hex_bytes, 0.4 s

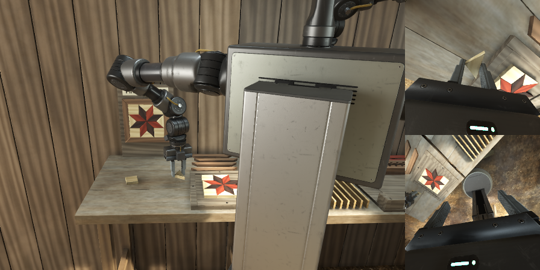R 368 201 924, 0 100 0, 89 0 -46, 110. L -91 588 1111, 0 100 0, 92 0 38, 33. Base. Camera 654, 1 35 94, 100 -2 0

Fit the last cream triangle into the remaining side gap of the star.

800800800800800800000619BCD7797F87FF94DFDA800800800
